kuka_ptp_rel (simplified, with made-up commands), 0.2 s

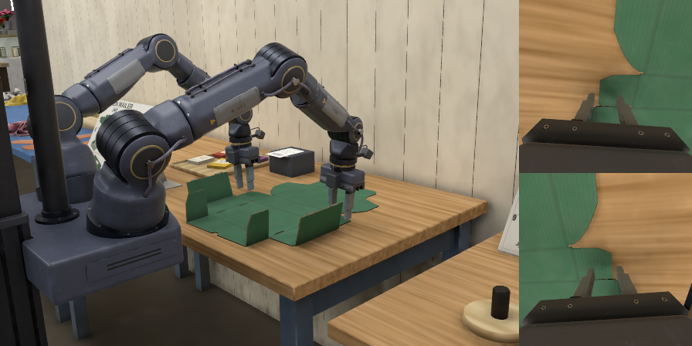R joints 2 68 1 56 -20 57 6, 634 -186 33, 0 8 -100, 5 -100 -8, 40. L joints -3 65 -12 63 -6 52 5, 614 191 33, 0 -8 -100, 5 -100 8, 40. Torso joints 539. Base. Camera -398 -1141 531, 60 75 -27, 77 -63 -4

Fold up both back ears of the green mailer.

R: PTP_REL {A1 0.24, A2 1.33, A3 -0.18, A4 -0.29, A5 -0.06, A6 -1.13, A7 0.02}
L: PTP_REL {A1 0.28, A2 1.38, A3 0.02, A4 -0.18, A5 0.01, A6 -1.26, A7 0.09}
